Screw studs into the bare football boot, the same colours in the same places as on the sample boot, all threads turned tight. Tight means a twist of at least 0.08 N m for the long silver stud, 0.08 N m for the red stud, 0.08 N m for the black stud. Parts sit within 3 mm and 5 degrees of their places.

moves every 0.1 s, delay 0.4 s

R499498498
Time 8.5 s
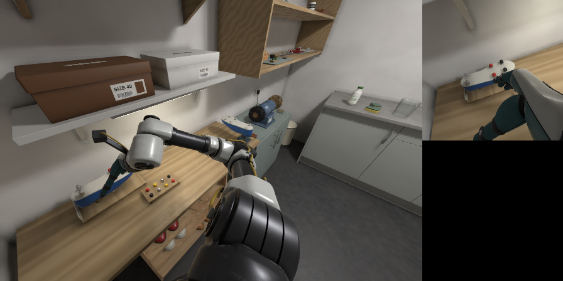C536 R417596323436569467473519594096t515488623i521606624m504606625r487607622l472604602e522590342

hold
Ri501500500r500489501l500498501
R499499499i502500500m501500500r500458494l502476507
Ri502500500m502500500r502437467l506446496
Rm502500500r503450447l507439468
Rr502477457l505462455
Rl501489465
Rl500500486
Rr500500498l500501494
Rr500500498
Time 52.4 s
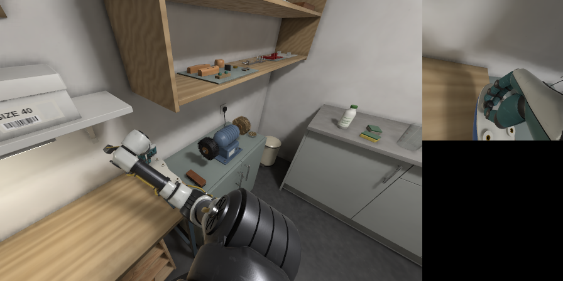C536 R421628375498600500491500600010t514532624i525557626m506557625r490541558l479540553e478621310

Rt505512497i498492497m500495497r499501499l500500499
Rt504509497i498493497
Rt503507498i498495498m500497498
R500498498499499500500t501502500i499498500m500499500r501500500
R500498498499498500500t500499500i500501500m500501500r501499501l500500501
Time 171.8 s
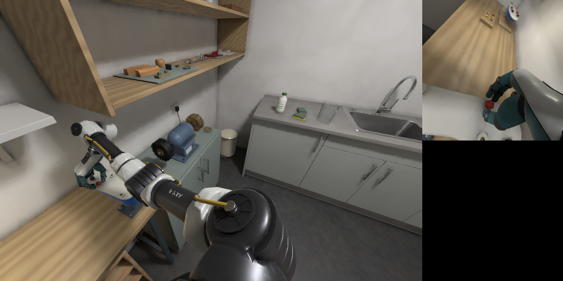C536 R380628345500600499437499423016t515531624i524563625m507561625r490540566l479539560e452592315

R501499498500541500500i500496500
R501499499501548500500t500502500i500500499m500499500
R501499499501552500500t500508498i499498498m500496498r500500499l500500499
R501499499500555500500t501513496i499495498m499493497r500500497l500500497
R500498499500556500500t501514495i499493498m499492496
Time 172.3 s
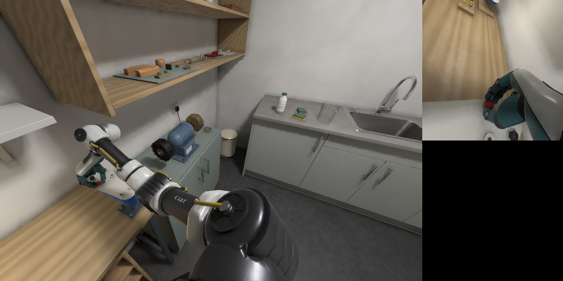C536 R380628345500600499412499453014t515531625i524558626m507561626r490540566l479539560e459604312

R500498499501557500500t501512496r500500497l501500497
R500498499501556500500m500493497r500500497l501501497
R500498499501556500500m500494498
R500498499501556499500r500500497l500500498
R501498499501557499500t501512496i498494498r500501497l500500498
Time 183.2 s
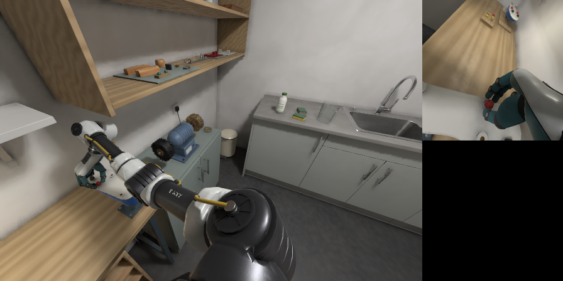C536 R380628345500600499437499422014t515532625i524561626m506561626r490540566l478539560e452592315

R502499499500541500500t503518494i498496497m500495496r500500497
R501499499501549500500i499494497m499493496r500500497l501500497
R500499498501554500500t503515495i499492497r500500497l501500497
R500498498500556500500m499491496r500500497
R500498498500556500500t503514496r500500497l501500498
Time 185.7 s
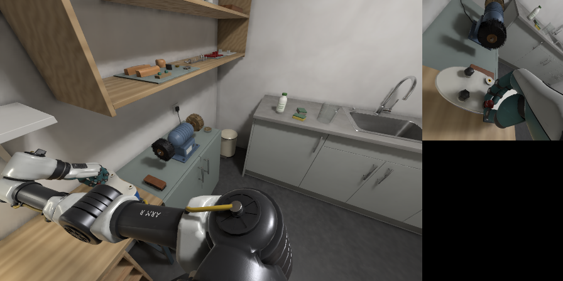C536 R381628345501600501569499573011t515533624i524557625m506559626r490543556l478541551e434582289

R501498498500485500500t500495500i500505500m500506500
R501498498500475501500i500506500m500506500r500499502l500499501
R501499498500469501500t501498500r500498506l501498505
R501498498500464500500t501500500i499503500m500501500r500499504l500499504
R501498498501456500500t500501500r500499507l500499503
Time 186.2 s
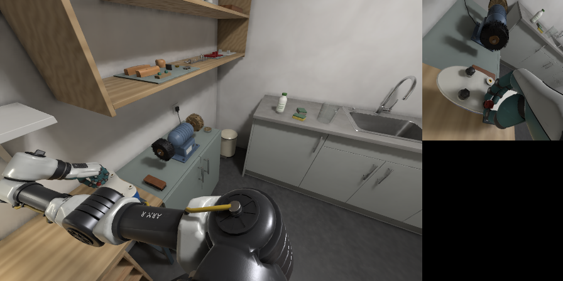C536 R380628346501600501563499578016t514530625i524560625m506561626r490543556l478541551e436588288

R501499499501449500500t500501500l500500502
R502499499501445500500r500499505
R501498499500444500500r500500502l501500502
R501498499500444500500
R500498499500444500500l500500502
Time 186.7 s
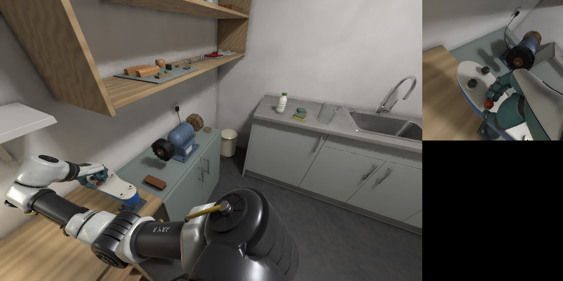C536 R380628345500600501503499600023t515527625i524565625m506565626r490541563l478540555e448609283

R500498499500444500500l500500502
R500497499499443500500
R501498499499443500500
R501498499499444500500
R501498499499444500500
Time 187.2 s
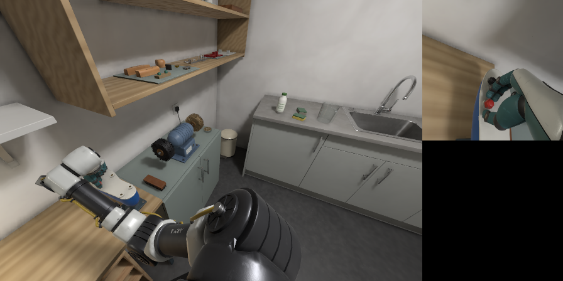C536 R380628345500600501419499558023t515528625i523566625m506565626r490540566l478540558e459617294

R500497499498447500500
R501497499498454500500
R501497498499460500500
R501497498499469500500
R501497498499483501500
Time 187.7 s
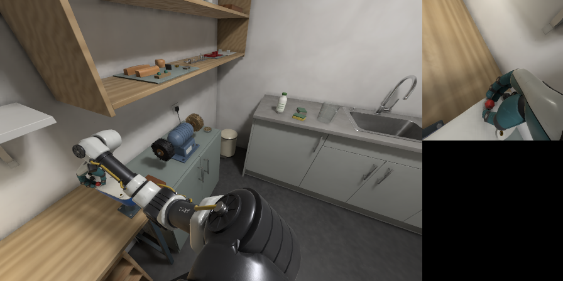C536 R380629345500600501407500464023t515528625i523566625m506565626r490540566l478539559e459605311

hold
R502498499501499500500
hold
R501498498
hold
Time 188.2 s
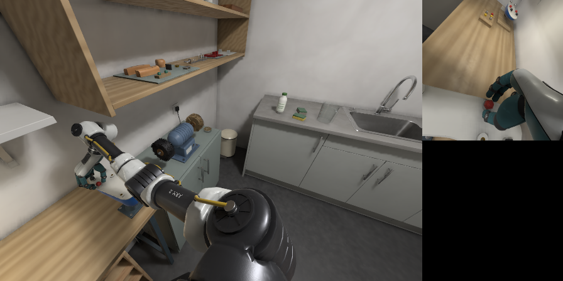C536 R380628345499600499438498422023t515528625i523566625m506565626r490540566l478539559e452591315

Rt500504500i500497500m500496500
R501498498500501500500t500506500i500495500m500494500
R501498498500502500500t500506500i500495500m500494500
R501498498500503500500t500501500i500495500m500494500
R500498498500505500500i500495500m500494500
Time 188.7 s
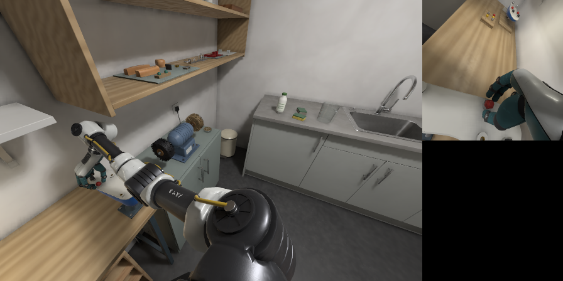C536 R380628345499600499438499421023t515528625i523565625m506565626r490540566l478539559e451591315

R500498498500516500500i500495500m500499499
R501498499500529500500i500494500
R502499499500539500500t501507498i500498499m500496498
R502499499500546500500t501513496i499497498m499492497r500500498l501500498
R501499499501552500500t502516495i498494497m499489496r500500497
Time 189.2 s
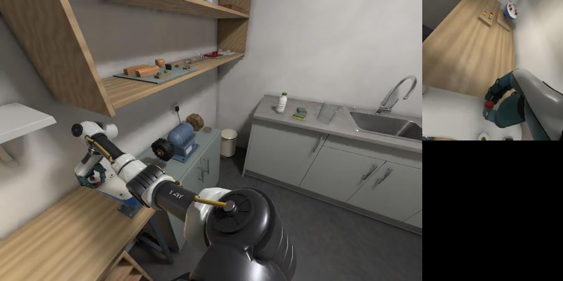C536 R380628345500600499433499426013t515530625i524558626m507558627r490540566l478539559e454595314

R501499498501556500500i498493497l501500497
R501498498500557500500t501514496r500500497
R501499499500557500500m499488495r500500497l500500498
R501499499500556499500t501513496r500500497l500500498
R501499499501556499500r500500497l500500498
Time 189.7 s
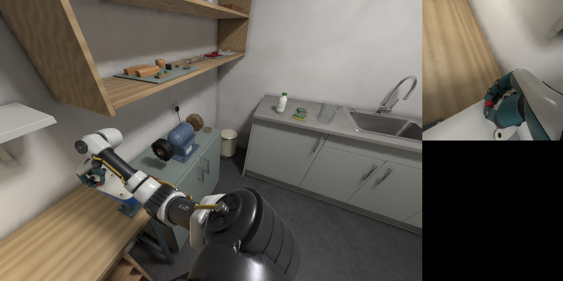C536 R380628345499600500400499493010t515533624i524556625m506559626r490540564l479540557e462614304

R501498499501557499500
R502498498501556499500i499494498r500501497l500501498
R501499498500556499500
R501498498500555499500
R501498498500552499500t499514496r500501499l500501498
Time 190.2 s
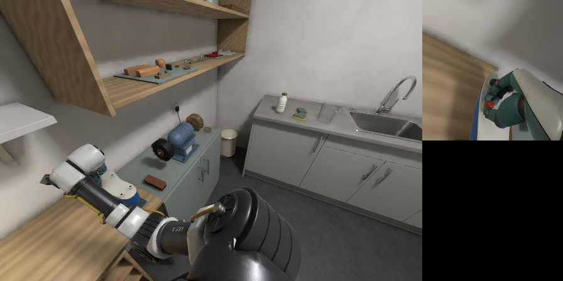C536 R380628345498600500440499580009t515533624i524556625m506558626r490540560l479540554e454615286

R502498498500543499500
R501498498500535499500
R501498498500528500500r499501499
R501498498499526500500
R502498498499520500500t499512496i499495498r499501499
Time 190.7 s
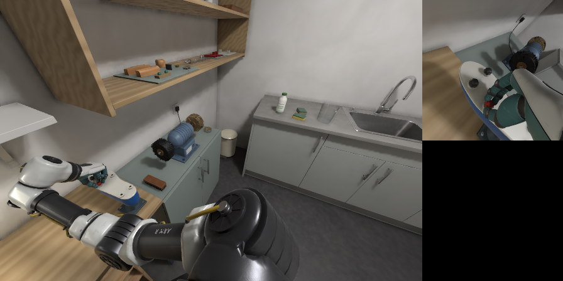C536 R380628345499600501530499595009t515533624i524556625m506558626r490541557l478541551e441599285

R502498497500510500500t499511496i499496498m500490495
Rt499513496m500489495
Rt500514495i499495498m500489494
hold
Rt499510497i499497499m500492496
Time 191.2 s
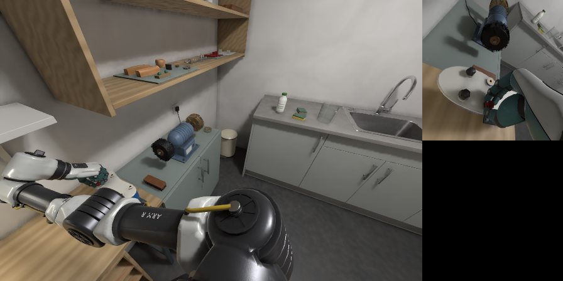C536 R380628345501600501568499573009t515533624i524556625m506558626r490542556l478541551e434583289

Rt500503499i499499499m500497499
R501498498500497500500t500498500i500501500m500501500
R501498498500496500500t500496500i500503500m499503500
R501498498500493500500t499495500i500506500m499506500r500500501
R500498498500483500500t499495500i500508500m500508499r500497503l500499501
R500499498499473500500t500499500m500505499r500498506l501498505
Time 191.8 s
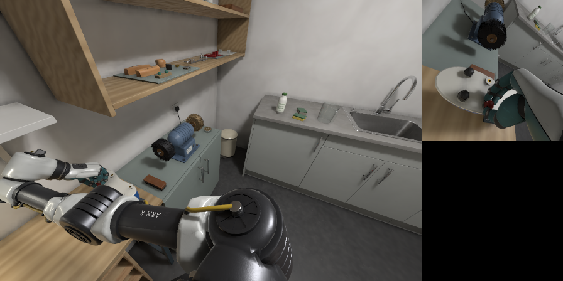C536 R381628345501600501568499573012t515532624i524557625m506559626r489543556l478541551e435583289

R501499498500468500500m501501499r500499504l500499504
R502498499500463501500i499500501r500500503l501499506
R502498499500455501500m500499500r500500502
R501498499500448500500l501499504
R501498499501445500500r500500502l500500502
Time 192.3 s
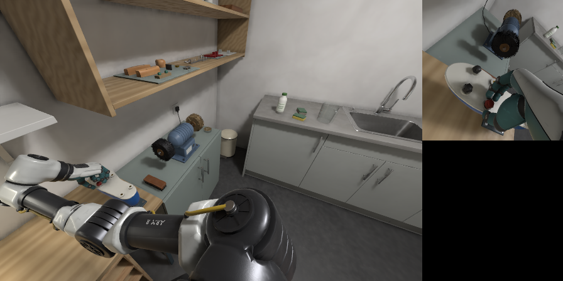C536 R380628345501600500540499592024t515528624i524566625m506566625r490540561l478540554e440597286

R501498499501444500500r500500502
R501499499500444500500r500500502
R500499499500444500500r500500502
R500498499500444500500
R501497499499444501500
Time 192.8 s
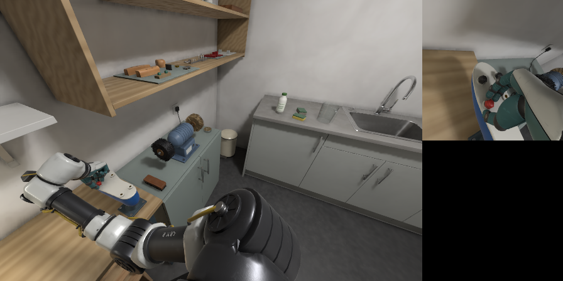C536 R380628345500600501454499589022t515528624i523565626m506566625r490540564l478539559e453615285

R501498499499443500500
R501498499499444500500
R500498499499443500500
R501497499498448500500
R501497499498455500500
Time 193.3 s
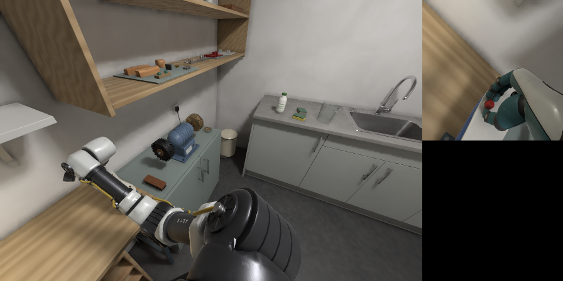C536 R380629345500600501401499510022t515528624i523565626m506566625r490540566l478539559e462615302

R501497499499461500500
R501497498500470500500
R501497498500484500500
hold
R502498498
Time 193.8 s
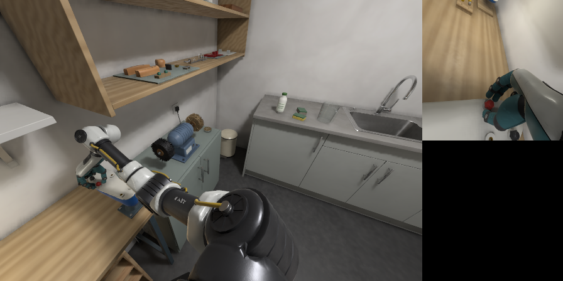C536 R380629345500600499428499431022t515528624i523565626m506566625r490540566l478539559e454596314

hold
hold
R501498498500501500500t500504500i500494500m500495500
R501498498500502500500t500505500
R501498499500503500500i500493499m500495500
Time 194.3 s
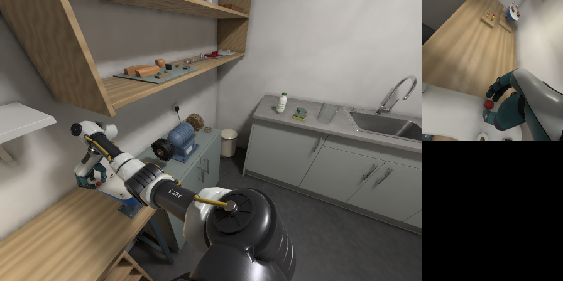C536 R380628345500600499438499422022t515528624i523565626m506566625r490540566l478539559e451591315

R501498499500507500500t500504500i500493499m500495500
R500498499500519500500t500499500i500494500m500495500
R501499499500532500500t500501500i500499500m500499500
R501499499501540500500t501508498i499498499m500498498r500500499l501500499
R502499499501548500500t502514496i499497498m500496497r500500497l501500497
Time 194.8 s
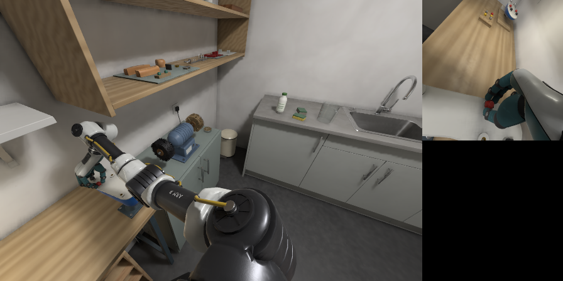C536 R380628345500600499434499425012t515532625i524558626m506560626r490540566l478539559e452593315

R501499499501554500500t502515495i499494497m500493496
R500499498500556501500t501513496r500500497l501500497
R500498498500557501500i498492497m499491496r500500497l501500498
R500498499501556500500t501513496l501500498
R500498499501557499500m499491497r500500497l500500498
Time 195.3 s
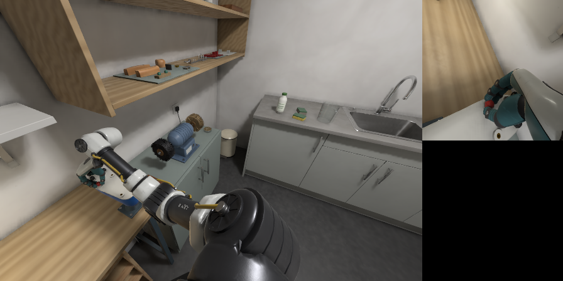C536 R380628345500600500401500488010t516534624i524557626m506560625r490540563l479539557e462612307

R501498499501556499500
R501498499501557499500r500501497l500500498
R501498499500557499500
R501498499501556499500t502510497i499494498m500493497r500501498l500501498
R502498499501554499500i499495498r500501498
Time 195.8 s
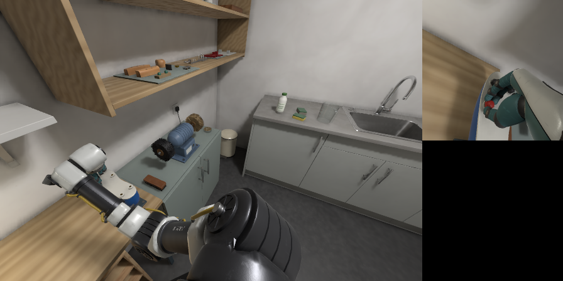C536 R380628345499600500437499578009t515534624i524557625m506560625r490540559l479539554e456616288

R503498499501549499500t506511497m500492496l500501499
R503498499500533500500t508512497i498495499m500490496r500501499l500501499
R504497499500514500500t510513496m500489495r500502499
Rt511513496i498495498l500501500
Ri498494497l500501500
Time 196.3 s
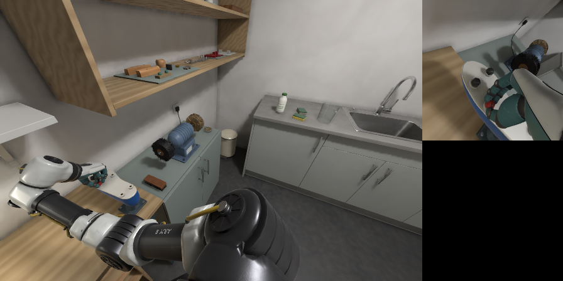C536 R380629345500600501526499597008t510535623i525555625m506561626r490541556l478540552e443602284

Rt510514496i497492497m499492497
Rt504508498i498495499m499496499
R500498499500498500500t499501500i500499500m500501500l500499500
R500498499500497500500t499498500i500501500m501503500
R500499498500496500500t500496500i500504500m501505500
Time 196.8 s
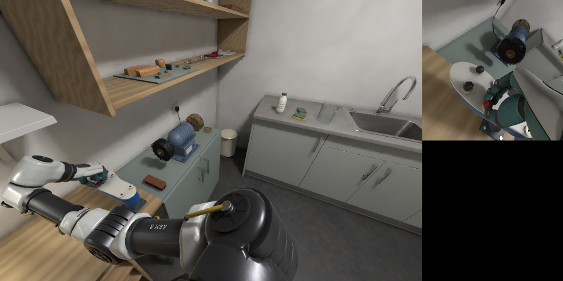C536 R381628345500600501538499593009t513534624i525557626m507558625r490543556l478542551e441599285

R500499498500488500500t501494499i500509499m500507500r500499502l501500501
R501499498500471500500t502495500i500508499r500498504l501499503
R501498499500458500500t502499500i500504499r500497505l501498504
R502498499500452500500r500499506l501499505
R501498499500450500500t502501500i499499500
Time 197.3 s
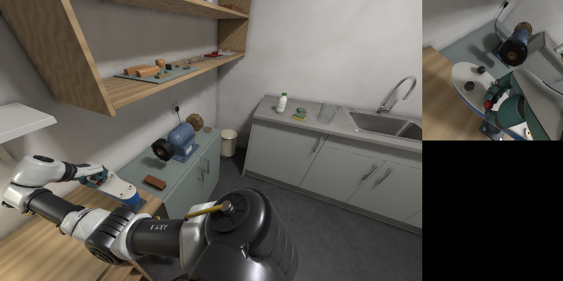C536 R380628345500600501529499596018t512529624i524562626m507563625r490543556l478541551e442601284

R501499498500450500500r500500504l500500502
R500498499500450500500l500500502
R500498499500451500500
R501498499500451500500r500500501l500500502
R501498498499451501500
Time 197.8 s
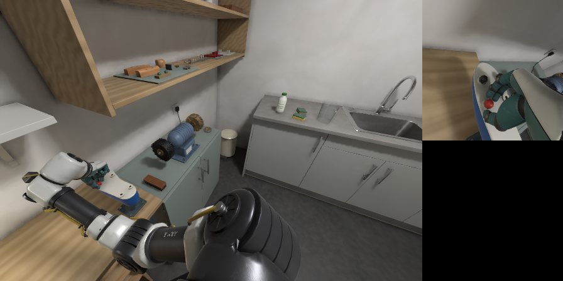C536 R380628345500600501451499587023t515528624i524565625m507566625r490541564l479540557e453615285

R501498499499450500500
R500498499499451500500
R500498499499459500500
R501498499499478501500
hold
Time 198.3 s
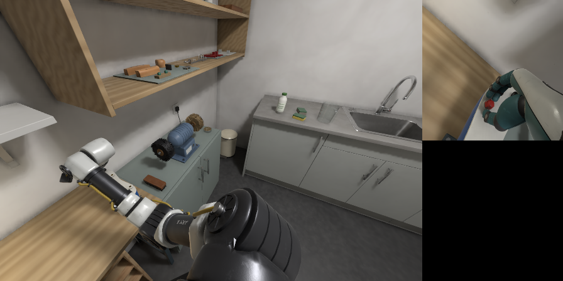C536 R380629345499600501402499518023t515528624i523565625m507566625r490540566l478539559e462616301

hold
R501498498500485499500t500504500i500497500m500496500
R501498499500472499500i500496500
R500497500500478500500t500504500m500495500
Rt500503500i500496500m500495500
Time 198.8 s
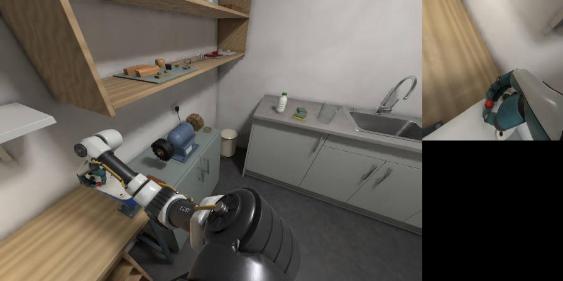C536 R380628345498600500402498481023t515528624i523565625m507566625r490540566l478539559e462611308

R501499498500501500500t500503500i500496500m500495500
R501498497500506500500t500499500i500496500m500495500
R501498498500519500500t500503499i500499499m499498499
R501499498500531500500t501512496i499496498m499495497r500500498l501500498
R501499498500538500500t503521493i498493497m499492495r500500497
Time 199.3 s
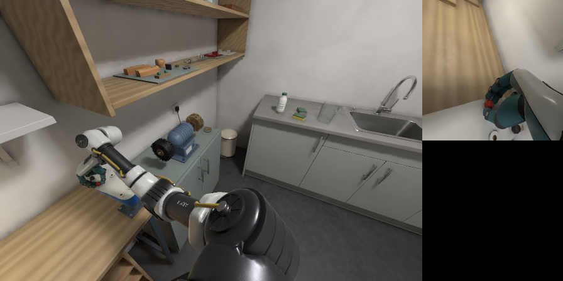C536 R380628345499600500410499457013t515532624i524560625m507559625r490540566l478539559e460606312

R501498498500539500500t504521492i498492497m499491495l501500497
R500498498500540500500t506520493m499489494r500500497
R500498498501539500500m499487494r500500497l500500498
R500497499501537500500t509519494l500500498
R500497499501534500500i499494498r499500497l500500498
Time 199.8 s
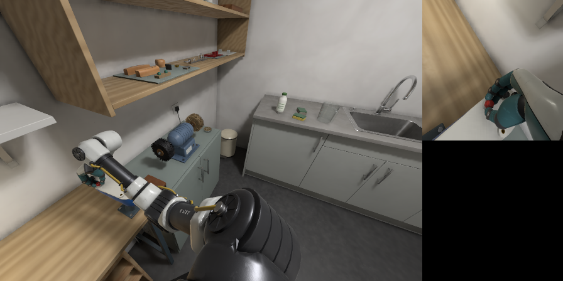C536 R380628345499600499400499506010t511534623i523558624m506560626r491540563l479539557e462614304

R501498500501533500500
R501498500501533499500t512518494m500487494r500501497l500501498
R501498500500533499500
R502498501500533499500t516518494r500501498l500501498
R502498501500533499500
